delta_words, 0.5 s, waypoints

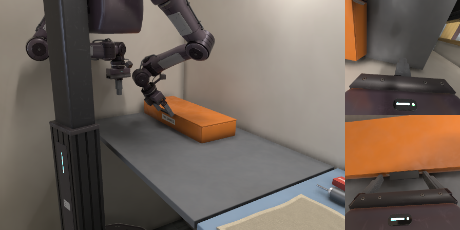R -35 399 1408, 50 81 30, 52 0 -85, 110. L -259 326 1479, 0 100 0, -75 0 -66, 0. Base. Camera 1278, 0 29 96, 100 -1 0

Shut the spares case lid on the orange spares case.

R left 13 up 23 near 14 cw 1 L up 1 near 2 tipaway 0 open 3 B500500500
